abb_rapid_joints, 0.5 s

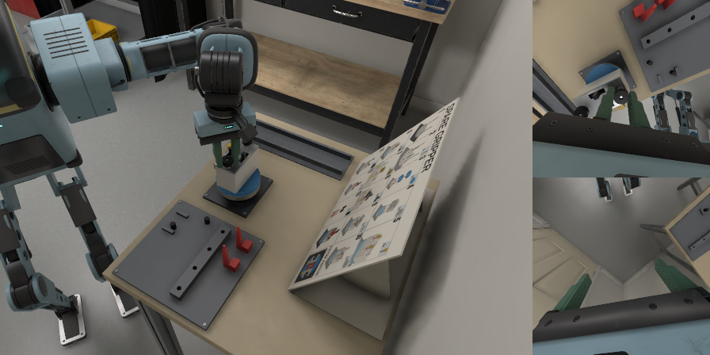R joints 159 18 -85 86 -54 107 -105, 429 -54 1186, 0 0 -100, 0 100 0, 110. L joints 11 91 41 118 -79 107 23, 371 464 989, 1 -1 -100, -13 -99 1, 24. Torso joints 354. Base. Camera 904 254 1554, -59 34 -74, 47 88 3
T_ROB_R: MoveAbsJ [158.5,18.0,-85.4,85.7,-54.0,107.1,-105.2], vmax, fine, tool0;
T_ROB_R: g_MoveTo 110.0;
T_ROB_L: MoveAbsJ [10.6,90.5,40.7,117.9,-79.3,107.2,22.5], vmax, fine, tool0;
T_ROB_L: g_MoveTo 23.9;
Set_torso [354.2];
Set_base [0.0,0.0,0.0];

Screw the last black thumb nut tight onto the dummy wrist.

T_ROB_R: MoveAbsJ [158.6,18.0,-85.4,85.7,-54.0,107.1,-105.1], vmax, fine, tool0;
T_ROB_L: MoveAbsJ [12.5,90.1,39.0,117.9,-79.4,107.5,-45.6], vmax, fine, tool0;
T_ROB_L: g_MoveTo 13.5;
